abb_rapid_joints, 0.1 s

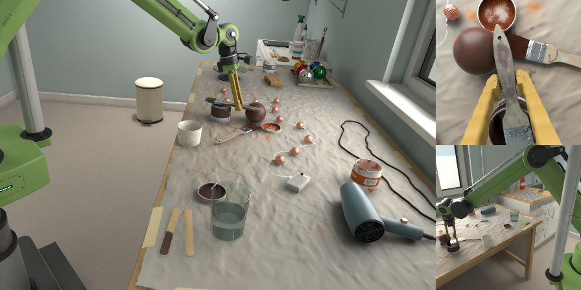R joints -80 41 124 -14 78 -129, 257 838 76, 26 16 -95, 50 -86 -1, 20. Torso joints 178. Camera 1029 -35 530, -62 62 -48, 68 73 7
MoveAbsJ [-79.8,41.1,123.9,-14.3,78.2,-128.8], vmax, fine, tool0;
g_MoveTo 20.4;
Set_torso [177.5];

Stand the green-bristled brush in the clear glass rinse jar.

MoveAbsJ [-79.8,40.6,123.3,-14.3,78.2,-128.8], vmax, fine, tool0;
g_MoveTo 12.3;
